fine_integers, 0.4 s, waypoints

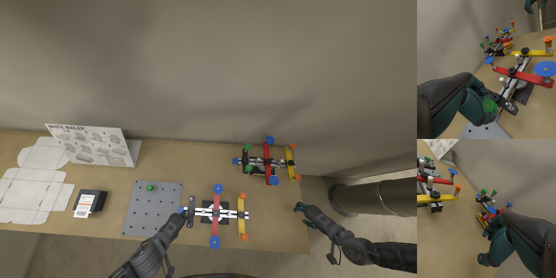R 156 -427 1053, 1 0 -100, 93 38 1, 38, tips 15 20 124, 24 73 126, 6 74 125, -10 40 66. L 152 127 1062, 0 2 -100, -83 56 1, 27, tips 15 -25 124, 24 -67 125, 7 -68 125, -10 -43 55. Base. Camera 219 -3 1837, 40 -2 -92, -5 -100 0
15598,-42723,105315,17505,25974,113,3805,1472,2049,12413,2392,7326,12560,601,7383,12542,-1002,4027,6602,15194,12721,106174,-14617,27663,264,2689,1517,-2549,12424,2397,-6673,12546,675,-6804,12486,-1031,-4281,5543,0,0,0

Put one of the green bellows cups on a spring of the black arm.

15568,-42742,105328,17506,25977,113,3791,1464,2068,12412,2383,7378,12563,604,7374,12544,-998,4012,6598,13562,9430,106492,-13630,28191,126,1192,1598,-3671,12178,2280,-5897,12348,651,-6236,12295,-1056,-4200,5590,1,13,2
